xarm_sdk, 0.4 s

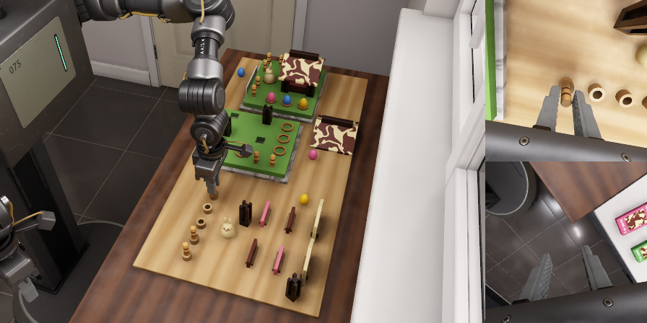R 339 -415 210, 0 0 -100, 94 -34 0, 40. L 522 41 59, 0 0 -100, 4 -100 0, 19. Camera 857 -702 1006, -22 65 -73, 94 33 0
right.set_servo_cartesian([339.1, -415.2, 209.5, -179.8, 0.1, 69.9])
right.set_gripper_position(307)
left.set_servo_cartesian([521.6, 40.8, 58.7, 179.9, 0.0, 2.2])
left.set_gripper_position(145)

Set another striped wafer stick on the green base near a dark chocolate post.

right.set_servo_cartesian([338.9, -415.1, 209.6, -179.8, 0.1, 69.9])
left.set_servo_cartesian([521.5, 40.9, 71.6, 179.9, -0.1, 2.1])
left.set_gripper_position(88)
